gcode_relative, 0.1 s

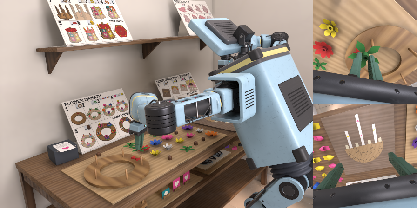R 424 -370 285, 0 0 -100, 0 100 0, 110. L 402 432 107, 15 5 -99, -32 95 0, 17. Base. Camera -467 1177 600, 68 -69 -26, -72 -69 -6

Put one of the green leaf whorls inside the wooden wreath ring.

T2 G91 G1 X-1.7 Y3.9 Z0.0 A-0.2 B-0.3 C0.8 S7.1
